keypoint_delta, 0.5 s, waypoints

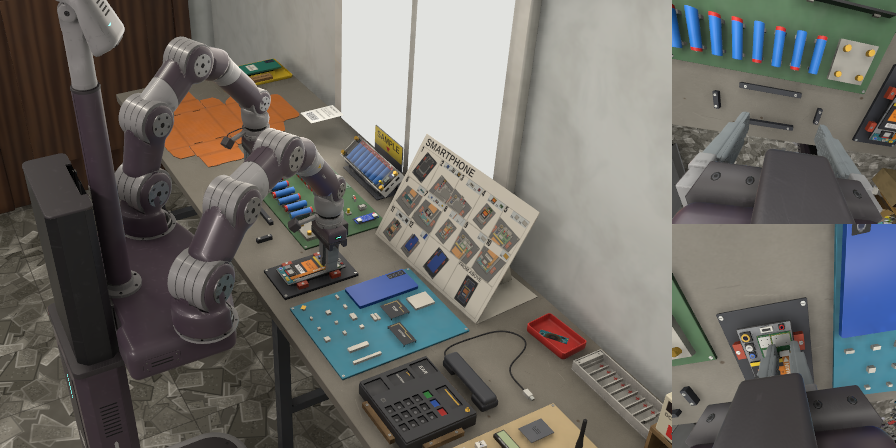R -13 1323 1714, -1 100 0, 48 0 -88, 19. L -200 1220 1951, 0 100 0, 46 0 -89, 94. Base. Camera 1354, 0 58 82, 100 0 0

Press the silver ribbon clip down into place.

R504494491501500500501500500 L500500500500500500500500500 B500500500
